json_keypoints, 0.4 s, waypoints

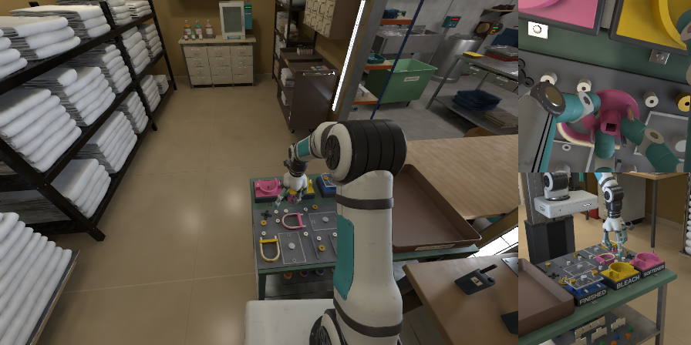R 602 21 961, 1 -1 -100, -60 -80 0, 24, tips 0 -20 146, 89 -29 145, 13 17 147, -11 15 147, -89 -29 145. Base. Camera 25 185 1673, 72 -2 -70, -2 -100 0
{"arm": {"points": [600.9, 21.9, 1080.7, 615.1, 38.8, 960.7, 588.5, 3.7, 960.7], "thumb": [0.0, -19.7, 146.3], "index": [88.6, -29.0, 145.1], "middle": [12.6, 17.1, 146.6], "ring": [-11.3, 15.5, 147.2], "little": [-88.6, -29.0, 145.1]}, "base": [0.0, 0.0, 0.000]}

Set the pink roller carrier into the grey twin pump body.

{"arm": {"points": [695.5, 113.5, 1098.1, 707.7, 123.5, 978.2, 688.1, 101.4, 978.0], "thumb": [0.0, -12.4, 142.7], "index": [88.7, -29.0, 145.1], "middle": [7.6, 12.0, 143.6], "ring": [-5.6, 10.2, 144.0], "little": [-88.7, -29.0, 145.0]}, "base": [-0.2, 0.2, 0.000]}
